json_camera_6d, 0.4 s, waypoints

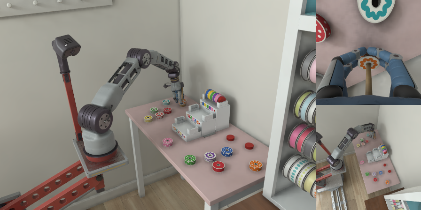R 153 -31 1915, 23 89 39, 23 -44 87, 0, tips 19 -11 141, 18 5 139, -18 33 146, -18 -33 146. Base. Camera 856, -6 -90 -44
{"arm": {"position": [0.153, -0.031, 1.915], "rotation": [-0.944, 0.111, 0.310, 0.234, -0.437, 0.868], "gripper": 0.000, "thumb": [0.019, -0.011, 0.141], "index": [0.018, 0.005, 0.139], "middle": [-0.018, 0.033, 0.146], "ring": [-0.018, -0.033, 0.146]}, "base": [0.000, 0.000, 0.000]}

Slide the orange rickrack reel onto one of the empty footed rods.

{"arm": {"position": [0.153, -0.030, 1.916], "rotation": [-0.944, 0.111, 0.310, 0.234, -0.438, 0.868], "gripper": 0.073, "thumb": [0.019, -0.046, 0.147], "index": [0.018, 0.046, 0.146], "middle": [-0.018, 0.046, 0.147], "ring": [-0.018, -0.046, 0.146]}, "base": [0.000, 0.000, 0.000]}
